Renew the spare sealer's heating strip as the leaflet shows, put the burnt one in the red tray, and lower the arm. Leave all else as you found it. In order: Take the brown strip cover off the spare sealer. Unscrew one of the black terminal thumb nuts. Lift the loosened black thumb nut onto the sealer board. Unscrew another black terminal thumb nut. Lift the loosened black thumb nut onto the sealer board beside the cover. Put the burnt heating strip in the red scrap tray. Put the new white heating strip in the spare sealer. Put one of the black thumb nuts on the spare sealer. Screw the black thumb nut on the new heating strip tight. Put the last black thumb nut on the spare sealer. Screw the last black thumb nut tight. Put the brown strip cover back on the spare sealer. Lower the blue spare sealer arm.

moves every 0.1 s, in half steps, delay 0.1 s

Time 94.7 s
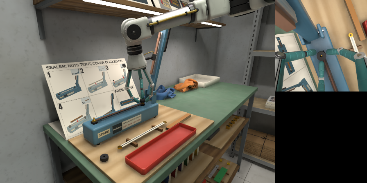C517 R507564422515598515469519407029t500480699i519511700m483511700e583470389

R499496498520638522500e498508501
R501496497522638521500
R501496497522638521500
R500496496521636519500
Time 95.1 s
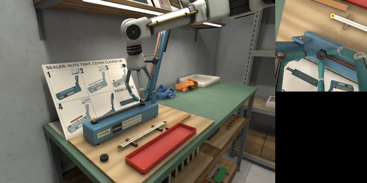C517 R506564422515598515415520452030t500479699i519511700m482511699e583471389

R501498497521636519500e502510499
R501498497521636519500
R500496496522638521500e500506500
R500496496522638521500
